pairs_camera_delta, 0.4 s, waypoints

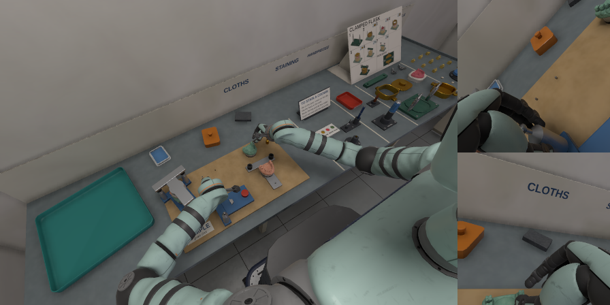R 110 -58 929, -40 53 74, 1 -81 59, 5, tips 13 27 104, 13 52 105, 6 37 62. L -66 154 829, 9 59 80, 49 67 -56, 19, tips 13 -25 105, 20 -56 106, 6 -57 105. Base. Camera 827, -8 -59 -80

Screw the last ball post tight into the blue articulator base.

R: position x=+0 y=+0 z=+0 grip=+1 thumb thumb_x=+0 thumb_y=+0 thumb_z=+0 index index_x=+0 index_y=+0 index_z=+0 middle middle_x=+0 middle_y=+0 middle_z=+0 | L: rotation rx=-1.4 ry=-12.4 rz=-15.8 grip=-18 thumb thumb_x=+1 thumb_y=-12 thumb_z=-4 index index_x=-1 index_y=+7 index_z=-2 middle middle_x=+0 middle_y=+5 middle_z=-2 | base forward=+0 left=+0 turn_left=+0.0
